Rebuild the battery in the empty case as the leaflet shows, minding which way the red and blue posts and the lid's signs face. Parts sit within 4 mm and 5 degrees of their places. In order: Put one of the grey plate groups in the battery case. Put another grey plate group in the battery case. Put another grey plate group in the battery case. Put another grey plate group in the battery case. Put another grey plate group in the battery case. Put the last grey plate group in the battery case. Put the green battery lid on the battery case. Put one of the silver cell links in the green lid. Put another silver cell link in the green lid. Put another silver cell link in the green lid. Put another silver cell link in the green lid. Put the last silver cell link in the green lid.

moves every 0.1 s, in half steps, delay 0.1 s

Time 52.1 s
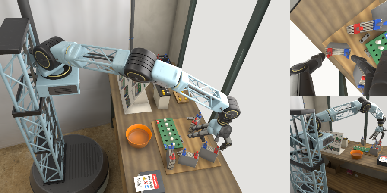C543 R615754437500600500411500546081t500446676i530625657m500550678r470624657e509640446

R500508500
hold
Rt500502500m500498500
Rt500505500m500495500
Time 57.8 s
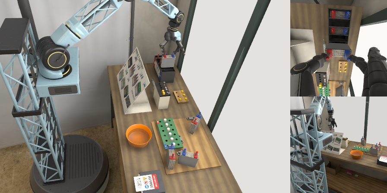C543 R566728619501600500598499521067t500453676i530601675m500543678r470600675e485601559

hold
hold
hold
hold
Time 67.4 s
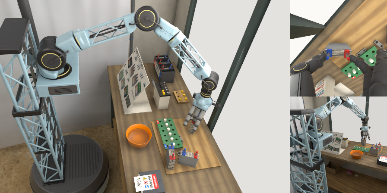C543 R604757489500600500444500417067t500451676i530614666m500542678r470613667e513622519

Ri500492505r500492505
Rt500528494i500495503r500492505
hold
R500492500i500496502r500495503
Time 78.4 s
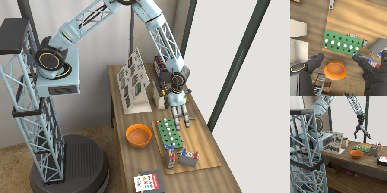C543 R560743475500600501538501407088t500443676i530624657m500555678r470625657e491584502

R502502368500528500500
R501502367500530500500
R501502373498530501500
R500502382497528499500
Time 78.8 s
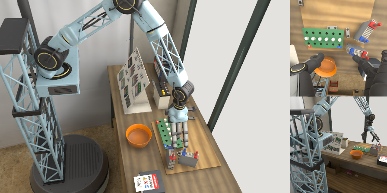C543 R560743447500600501517501401088t500443676i530624657m500555678r470625657e494587488

R498508401499522498500
R500514424500516500500
R500516458498510501500
R501516483
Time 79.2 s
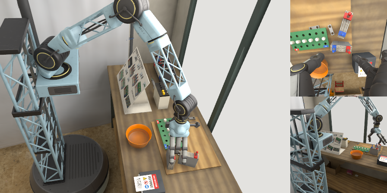C543 R560745428499600501502501400088t500443676i530624657m500555678r470625657e496592478

R500510494
hold
hold
hold
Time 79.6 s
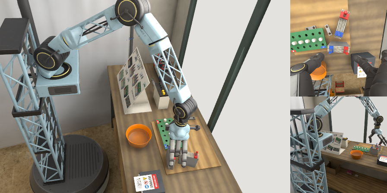C543 R560747426500600500501500400088t500443676i530624657m500555678r470625657e498595477

hold
hold
hold
R499506498500502500500
R499514496t500502500m500498500
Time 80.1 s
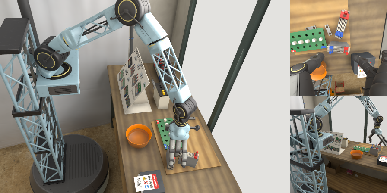C543 R560747426500600500501500400088t500443676i530624657m500555678r470625657e497594477

R499522496t500501500m500499500
R499528496t500507500i500497502m500489500r500497503
R499530498t500501500i500501500m500499500r500501500
R499530498t500504500i500501500m500495500r500500501
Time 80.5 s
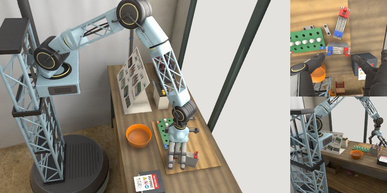C543 R560752425500600500500500400080t500446676i530623658m500550678r470624658e499597475

R500524500t500501500i500502499m500502500r500501499
R500514500t500501500
R500506500t500499500
hold
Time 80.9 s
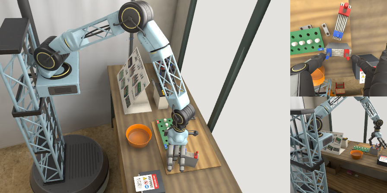C543 R560756425500600500500500400080t500447676i530625657m500550678r470625657e501600474

hold
Rt500502500m500498500
Rt500505500m500495500
Rt500509500m500491500
Rt500500499m500489500
Rt500505500i500499501m500493499r500498502
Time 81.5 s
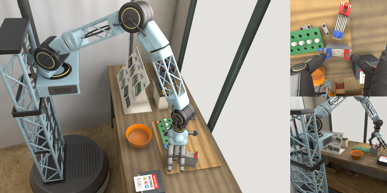C543 R560757426500600500501500400074t500449676i530625657m500546678r470625657e501600474

Rt500513498i500495504m500482496r500494505
Rt500524496i500492507m500470492r500493506
Rt500526495i500492506m500468490r500493506
Rt500529494i500492506m500464489r500492506
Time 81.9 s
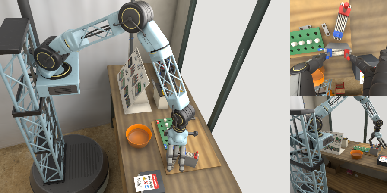C543 R560757425500600500501500400068t500451676i530621661m500542678r470620661e501601474

Ri500492506r500492506
Ri500492505r500492506
Ri500492505m500463489r500492505
Ri500492505
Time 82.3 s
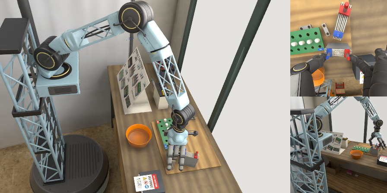C543 R559757425500600500501500400067t500452675i530611668m500542678r470612668e501601474

R500496500i500492505r500497502
R500490500i500492504r500495502
R500478500
R501456502
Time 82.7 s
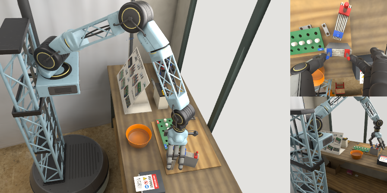C543 R560757425500600500500500400067t500452676i530601674m500542678r470605672e501600474

R499434509500498500500i500496501r500495502
R500412523500494500500r500494503
R500406542500490500500
R502414567500484500500
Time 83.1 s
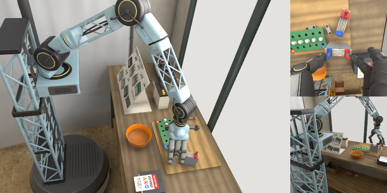C543 R560745427500600500502500400066t500453676i530595676m500542678r470598675e496593478

R501430590500478500500
R504448611502472499500
R501458622503470501500
R501464626501468502500
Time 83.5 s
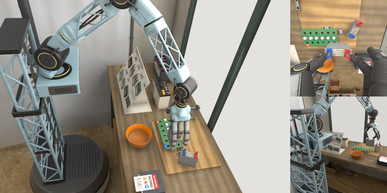C543 R560731445501600500518500402066t500453676i530594676m500543678r470595676e488581488

R503466626500468500500
R503466626500468500500
R503466626500468500500
R503466626500468500500
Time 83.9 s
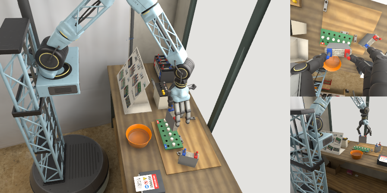C543 R561725472501600500540499408066t500453676i530594676m500543678r470595676e482575501

R501468628503468501500
R501468628503468501500
R503470626502470499500
R503474628500468500500
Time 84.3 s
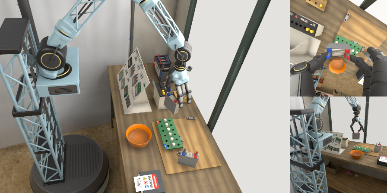C543 R561719499500600500560500420066t500453676i530594676m500543678r470595676e477571511

R501478628500468500500
R501484628500468500500
R501486628502468499500
R501488628502468499500
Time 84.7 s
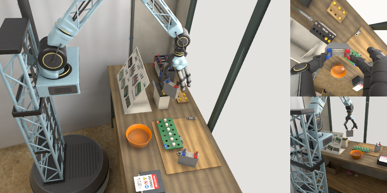C543 R562715526501600500577499437066t500453676i530594676m500542678r470595676e474570521

R502490630502468499500
R502492630500468500500
R501492628500468500500
R503490628502468499500
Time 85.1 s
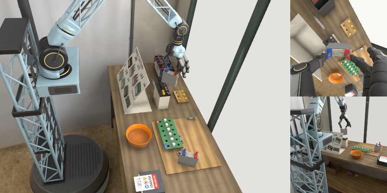C543 R563714554501600500590499457066t500453676i530594676m500543678r470595676e474573531

R503490628502468499500
R503490628502468499500
R502492630502466499500
R502490630501466497500
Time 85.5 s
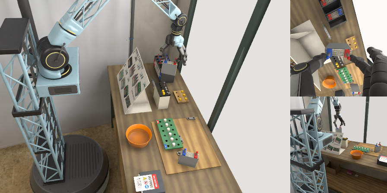C543 R563713581500600500598500479066t500453676i530594676m500543678r470595676e476579541

R501492628501468497500
R502494624500470500500
R501500616500472500500
R503510601502474499500
